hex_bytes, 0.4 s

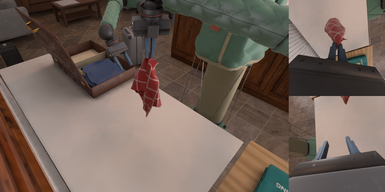R -95 518 821, 51 67 -54, -73 0 -69, 55. L 22 295 545, -1 100 0, 99 1 15, 7. Base. Camera 736, 1 67 74, 100 -1 0

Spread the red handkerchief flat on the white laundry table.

9368C2983807A2F7FC82E7EC8197737FD7F8A0AEFF800800800
